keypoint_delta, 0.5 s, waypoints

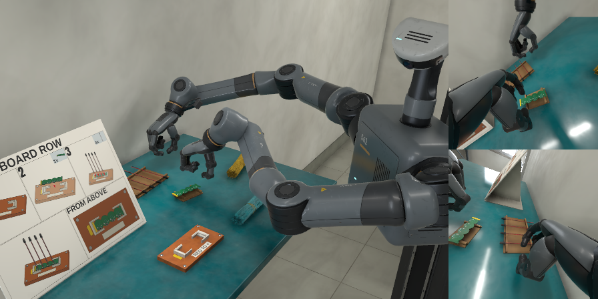R -153 703 1447, 14 96 -22, -82 -1 -57, 6, tips 17 30 108, 25 62 109, 6 44 75, -13 40 67. L -42 683 1280, -1 100 0, 85 0 -53, 17, tips 17 -23 108, 26 -69 109, 6 -44 75, -13 -40 67. Camera 764, 2 42 91, 100 -5 0

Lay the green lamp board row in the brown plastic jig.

R493504509528489488519493485t500499500i500500500m500500500r500499500 L500500500495499503503499498t500501500i500500500m500500500r500500501
